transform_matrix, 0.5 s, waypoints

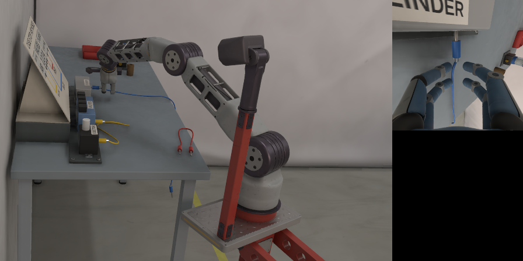R 1186 32 899, 54 -35 -77, 69 -33 64, 20, tips 19 -18 146, 18 18 146, -18 18 146, -18 -18 146. Base. Camera -600 1148 1596, 68 -63 -38, -63 -76 13
matrix: 0.478 0.695 0.537 1.186 0.876 -0.331 -0.351 0.032 -0.066 0.638 -0.767 0.899; gripper: 0.020; thumb: 0.019 -0.018 0.146; index: 0.018 0.018 0.146; middle: -0.018 0.018 0.146; ring: -0.018 -0.018 0.146
base: 0.000 0.000 0.000

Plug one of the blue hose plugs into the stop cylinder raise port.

matrix: 0.478 0.695 0.537 1.187 0.876 -0.331 -0.351 0.032 -0.066 0.638 -0.767 0.899; gripper: 0.003; thumb: 0.019 -0.009 0.147; index: 0.018 0.009 0.146; middle: -0.018 0.009 0.146; ring: -0.018 -0.009 0.147
